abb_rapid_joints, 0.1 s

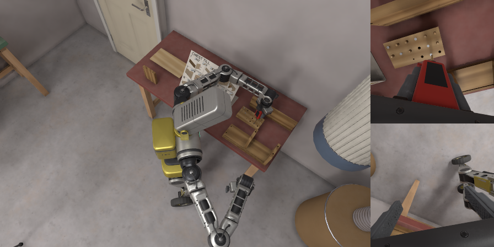R joints 94 79 -98 136 88 -87 -30, 297 -279 202, -1 0 -100, -100 6 1, 110. L joints 86 31 -89 73 87 -87 57, 543 180 187, 1 0 -100, 26 -97 0, 42. Torso joints 474. Base. Camera 4 -500 1580, 3 43 -90, 99 -11 -2
T_ROB_R: MoveAbsJ [93.7,78.8,-98.1,135.9,88.0,-86.6,-29.7], vmax, fine, tool0;
T_ROB_R: g_MoveTo 110.0;
T_ROB_L: MoveAbsJ [85.7,31.0,-89.2,72.9,86.9,-87.3,57.0], vmax, fine, tool0;
T_ROB_L: g_MoveTo 41.8;
Set_torso [474.1];
Set_base [0.0,0.0,0.0];

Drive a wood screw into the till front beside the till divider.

T_ROB_R: MoveAbsJ [93.7,78.7,-98.1,135.8,88.1,-86.6,-29.6], vmax, fine, tool0;
T_ROB_L: MoveAbsJ [85.4,30.7,-89.4,72.1,86.8,-87.2,56.5], vmax, fine, tool0;
T_ROB_L: g_MoveTo 31.9;
